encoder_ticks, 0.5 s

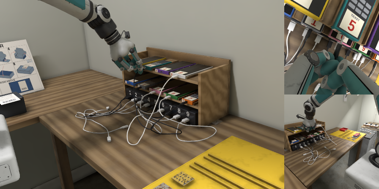R joints -20 15 103 -25 38 141, 658 146 172, 50 -10 -86, -25 -97 -4, 7, tips 0 -6 145, -21 7 91, 8 10 148, 15 3 115, 9 -7 117. Torso joints 549. Base. Camera 165 -793 459, 45 83 -34, 86 -50 -7
1824,2213,3225,1766,2479,3655,7,0,-6,145,-21,7,91,8,10,148,15,3,115,9,-7,117,549,0,0,2048

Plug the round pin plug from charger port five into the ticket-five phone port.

1825,2218,3219,1767,2480,3653,0,0,-4,143,-20,7,93,6,6,146,14,-2,111,12,-3,112,549,0,0,2048
